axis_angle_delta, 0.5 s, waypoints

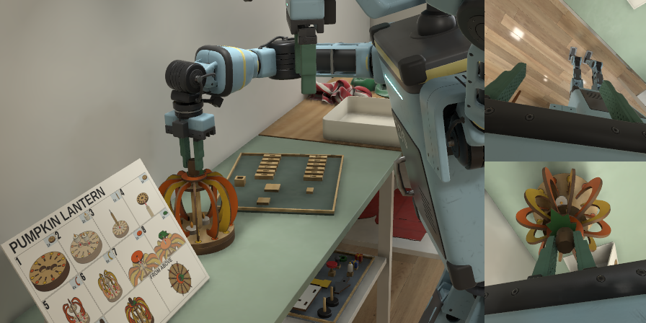R 547 -228 196, -1 0 -100, -83 56 1, 25. L 323 288 531, 0 0 -100, 0 -100 0, 110. Base. Camera 407 1362 812, 1 -93 -36, -100 0 -5

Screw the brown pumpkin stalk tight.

right position: 0.0 -0.1 -0.2; rotation: -0.01 0.00 -1.00 63.5; gripper: 0.0
left position: 0.0 0.0 0.0
base: 0.0 0.0 0.0
